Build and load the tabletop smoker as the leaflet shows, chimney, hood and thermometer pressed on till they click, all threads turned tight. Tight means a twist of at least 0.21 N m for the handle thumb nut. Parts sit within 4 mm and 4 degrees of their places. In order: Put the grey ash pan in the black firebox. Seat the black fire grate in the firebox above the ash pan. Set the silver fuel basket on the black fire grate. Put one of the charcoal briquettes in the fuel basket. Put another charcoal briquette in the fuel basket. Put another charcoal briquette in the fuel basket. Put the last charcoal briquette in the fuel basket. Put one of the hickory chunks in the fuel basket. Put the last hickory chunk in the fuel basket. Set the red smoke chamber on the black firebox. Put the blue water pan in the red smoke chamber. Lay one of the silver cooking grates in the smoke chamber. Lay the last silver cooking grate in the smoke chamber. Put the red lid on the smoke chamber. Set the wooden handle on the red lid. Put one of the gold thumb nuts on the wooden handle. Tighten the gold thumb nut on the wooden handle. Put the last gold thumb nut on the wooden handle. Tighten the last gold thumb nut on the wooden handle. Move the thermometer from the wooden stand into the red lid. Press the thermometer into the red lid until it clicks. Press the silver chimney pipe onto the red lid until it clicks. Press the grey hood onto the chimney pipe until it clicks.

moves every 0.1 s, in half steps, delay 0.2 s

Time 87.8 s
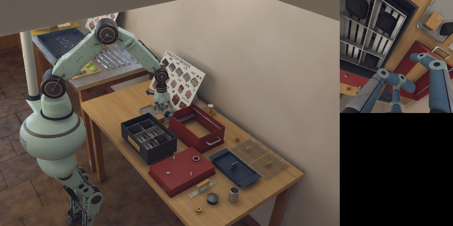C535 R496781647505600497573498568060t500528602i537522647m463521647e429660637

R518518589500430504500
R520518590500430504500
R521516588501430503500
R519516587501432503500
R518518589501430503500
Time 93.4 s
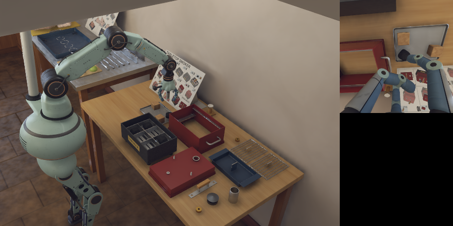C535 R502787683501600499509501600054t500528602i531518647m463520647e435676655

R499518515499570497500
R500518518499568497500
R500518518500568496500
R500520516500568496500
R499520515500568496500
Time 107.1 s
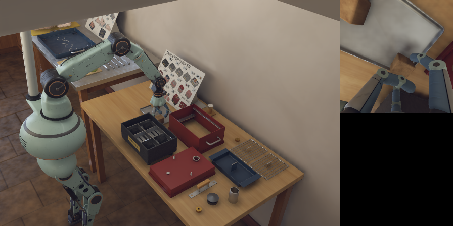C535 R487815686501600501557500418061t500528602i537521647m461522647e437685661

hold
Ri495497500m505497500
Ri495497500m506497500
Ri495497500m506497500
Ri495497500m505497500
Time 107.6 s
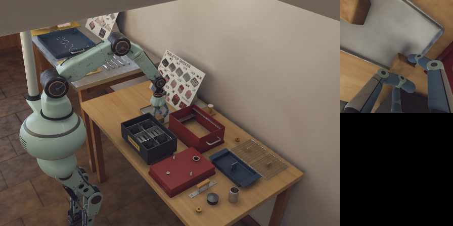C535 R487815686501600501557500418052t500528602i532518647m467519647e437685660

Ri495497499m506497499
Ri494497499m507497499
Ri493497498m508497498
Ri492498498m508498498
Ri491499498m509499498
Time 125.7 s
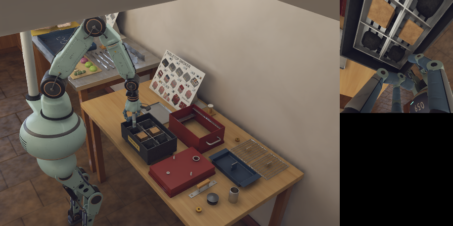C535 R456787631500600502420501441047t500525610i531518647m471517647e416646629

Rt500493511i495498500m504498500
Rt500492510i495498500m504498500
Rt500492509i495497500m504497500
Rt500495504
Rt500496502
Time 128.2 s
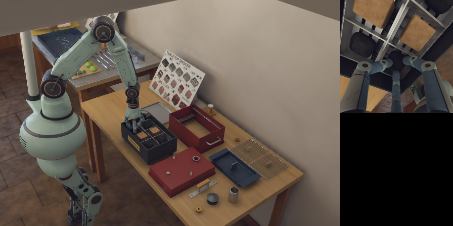C535 R456799631500600500420500441032t500478646i522513647m478512647e426655631

Rt500499500i498499499
Rt500501499
hold
R500500500
hold
Ri498499499
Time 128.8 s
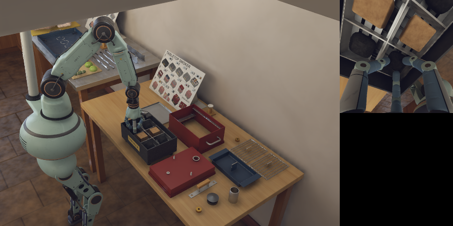C535 R456799631500600500420500441033t500475647i521512646m478512647e426655631

R500502500
R499504502
R500504504
R499504506
R499502506500502500500
R500502504
hold
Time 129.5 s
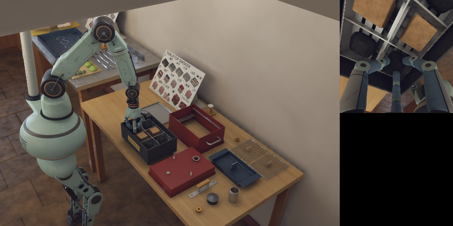C535 R456799632500600499420500441033t500475647i522512646m479512647e426655632

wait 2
R501494503
R501484503
R500466500
R498452499
R498460499
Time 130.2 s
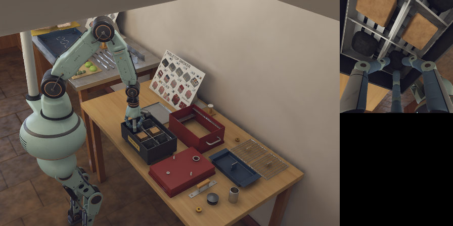C535 R456797633500600500419500441032t500475647i520511645m479512647e423652632

R500482500
hold
hold
hold
R500488500
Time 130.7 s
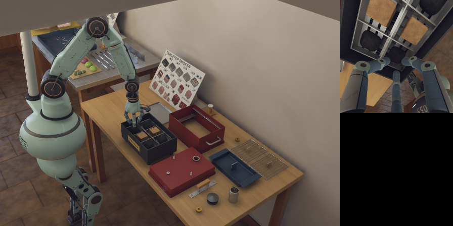C535 R456790633500600500419500441032t500475647i520511645m479512647e419648631

R500478500
R498482499
hold
hold
hold
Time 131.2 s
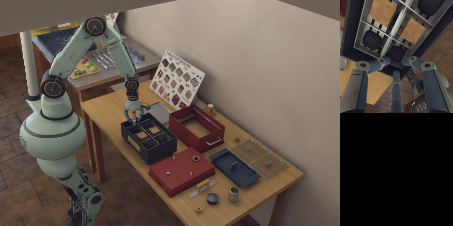C535 R455787633500600500419500441032t500475647i520511645m479512647e416646631

R507500504500488500500
R513500509500472500500
R518500512500454500500
R523498517500440500500
R525498518500434500500
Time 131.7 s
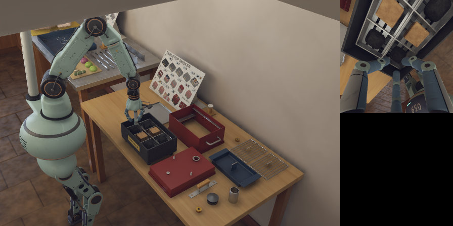C535 R458787634500600499432500426032t500475647i520511645m479512647e417647631

R526500519498432499500
R526500519497432501500
R526498519499434502500
R526498519500432500500
R526500519500432500500
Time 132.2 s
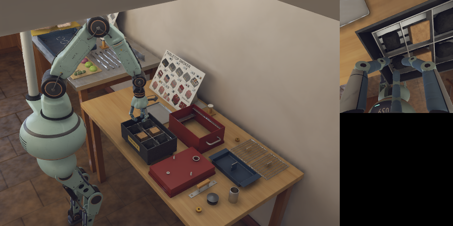C535 R465786639500600498489498401032t500475647i520511645m479512647e420650634

R526500519499432502500
R525498518499436502500
R519498515500450500500
R515500510500462500500
R509500505500480500500
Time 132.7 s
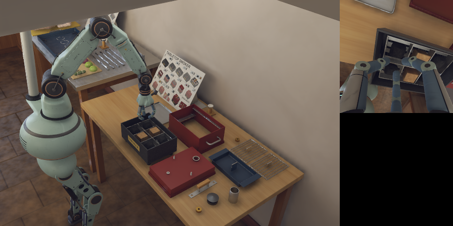C535 R471786644500600497547497412032t500475647i520511645m479512647e422652637

hold
hold
Ri502501501
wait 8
R501526498503498499500
R504552497504498500500
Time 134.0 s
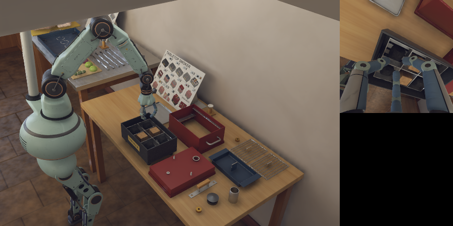C535 R472786645501600497554497416033t500475647i521512646m479512647e422653637

R504556497504498502500
R503544499
R500524500
hold
hold
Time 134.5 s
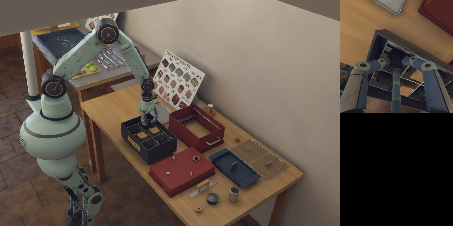C535 R473797644500600500555500417033t500475647i521512646m479512647e429660637

hold
R500502500
R500506500
R500510500
R500510500
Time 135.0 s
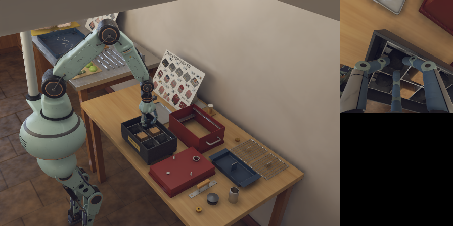C535 R473798644500600500555500417033t500475647i521512646m479512647e430660637

R500508500
R500500500
Ri499500501
hold
Ri499500500
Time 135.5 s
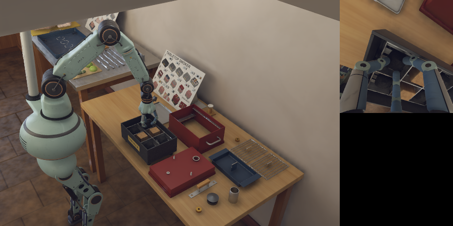C535 R473799644500600499555499417034t500475647i522512647m479512647e430661638

hold
Ri498500499
hold
R500502500i498500499
R497504501
R497504501500496500500
R496504500500490500500
R496502500500488500500
R495502502502492501500i500499500
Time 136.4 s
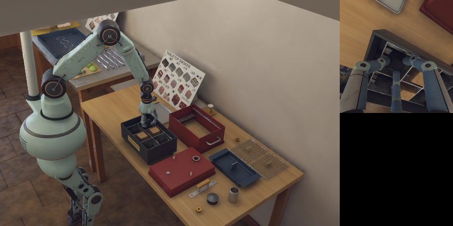C535 R473799644501600499558499419034t500475647i522513646m479512647e430661638

R497502501502496501500i499498501
R498502499i499497501
Ri499496501
hold
Ri498497499
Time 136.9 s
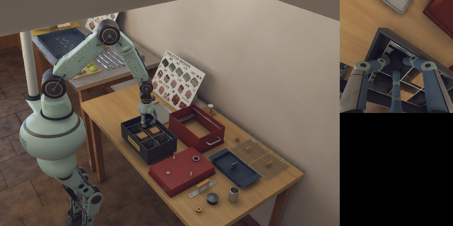C535 R472799644501600500561500421034t500475647i522512647m479512647e430660638

Ri498499498
Ri499501499
R499492502i499503499
R499480502i499504499
R500462500i500502500
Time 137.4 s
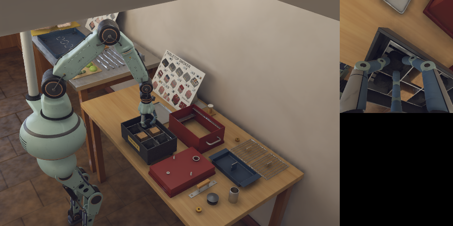C535 R472799644500600500561500421033t500475647i521511647m479512647e429660637

R498452499i501500500
R500464500i501498501
hold
hold
R500500500
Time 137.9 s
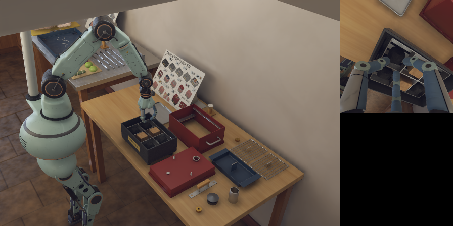C535 R472790644501600500561500421034t500475647i522513647m479512647e425655636

R500494500
R500482500
R501480498
R501488498
hold
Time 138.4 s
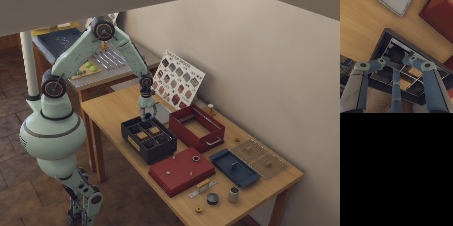C535 R472788644500600500561500421033t500475647i522512647m479512647e423653636

hold
hold
R497524501
R495548502498500499500
R497552501
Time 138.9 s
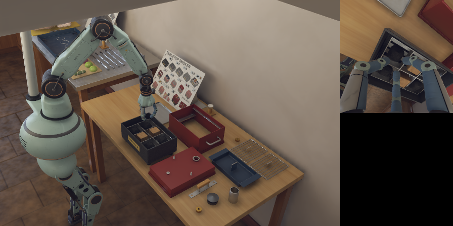C535 R472789644500600500561500421033t500475647i522512647m479512647e424654636

R500542500
R500524500
hold
hold
hold
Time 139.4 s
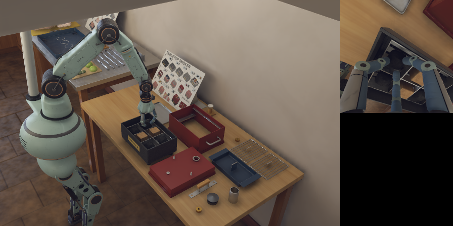C535 R472798645501600499561499421033t500475647i522512647m479512647e429659638

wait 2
R500506500
R500510500
R500512500
R500508500
R500498500
Ri498500499
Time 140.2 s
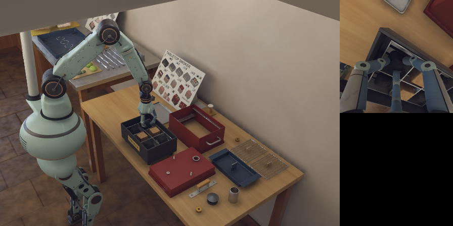C535 R472799644501600499561499421034t500475647i522512647m479512647e430660638

R500500500
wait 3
R500502500
hold
R503502499
R504504500m499500500
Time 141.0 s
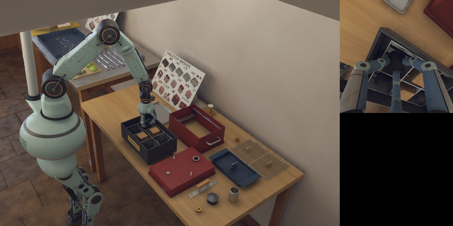C535 R472799644501600499561499421033t500475647i520512646m479512647e429660638

Ri499500500
R502502501t500501500m500501500
Rm502501500
Rt500502500m503501500
Rm504501500
Rt500502500i499500499m505500499
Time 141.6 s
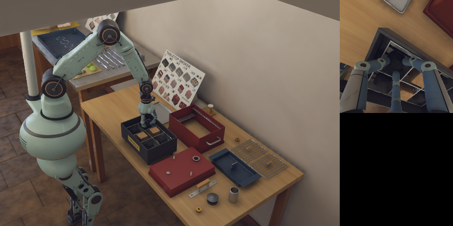C535 R472799644501600499561499421034t500475647i520513646m477513647e430661638

R503500499
R503494499
R502482501t500499500m499498500
R500466500
R498454499
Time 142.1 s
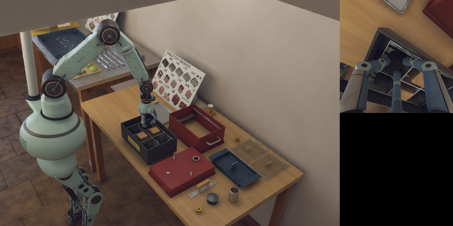C535 R472798644501600499561499421030t500477647i520513645m481513646e429659638

R500460500m499500500
R499482502m500501500
hold
R500500500
hold
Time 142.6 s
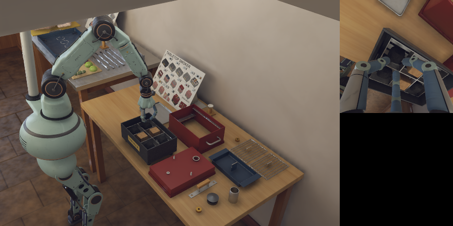C535 R472790644501600499561499421032t500475647i520513645m479512647e424655637

R500492500
R502480501
R502480501
hold
hold
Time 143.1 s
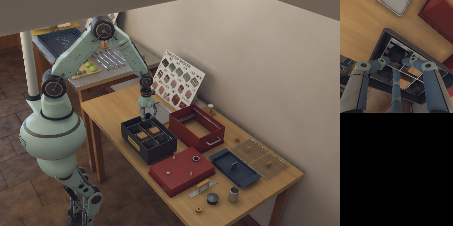C535 R473787645501600499561499421032t500475647i520513645m479512647e423653636

R500482500
R500466500
R498472499
R498490499
hold
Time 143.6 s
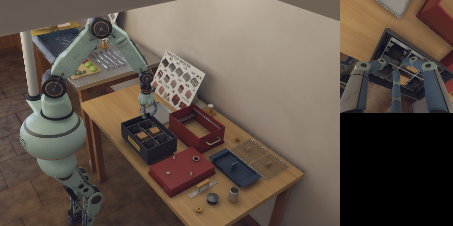C535 R473782644501600499561499421032t500475647i520513645m479512647e420650636

hold
hold
B500498500
B501495500
B502492500
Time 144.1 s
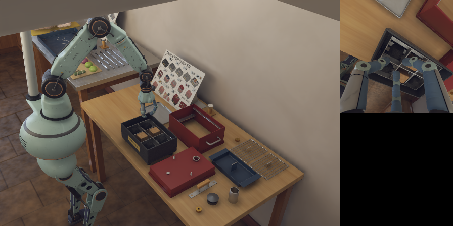C535 R472782644501600499561499421032t500475647i520513645m479512647e420650635

B502490500
B502488500
B503485500
B504483500
B504480500
